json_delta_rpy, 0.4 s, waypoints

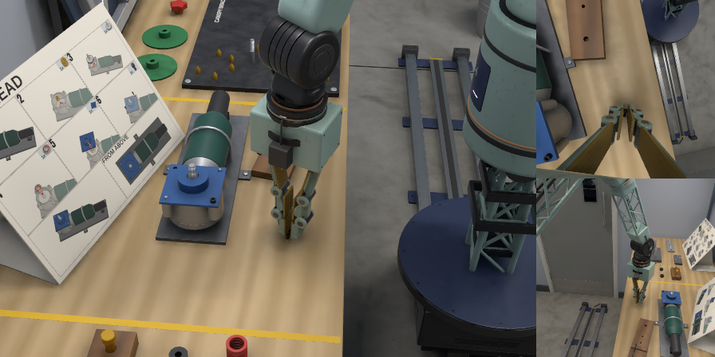R 523 543 24, 0 0 -100, -93 38 0, 8. Camera 485 1420 889, 7 -75 -66, -100 -9 0

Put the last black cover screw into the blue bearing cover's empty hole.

{"arm": {"position": {"x": 0.0, "y": 0.0, "z": 2.1}, "rotation": {"roll": 0.0, "pitch": 0.0, "yaw": 2.7}, "grip": 0.00}}
